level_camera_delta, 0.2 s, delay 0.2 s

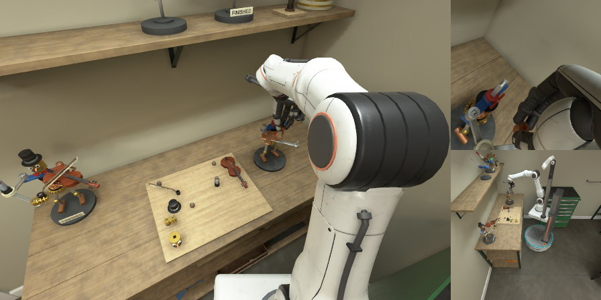R 232 517 657, 2 100 -3, 76 1 64, 10, tips 22 49 176, 34 79 178, 9 81 178, -14 61 80, -31 59 72. Base. Head 0 45. Camera 803, 0 71 71, 100 0 0

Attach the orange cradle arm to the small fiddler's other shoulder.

R530486563501448500491t503532488i497486494m499482491r499501499l501500500 B500500500
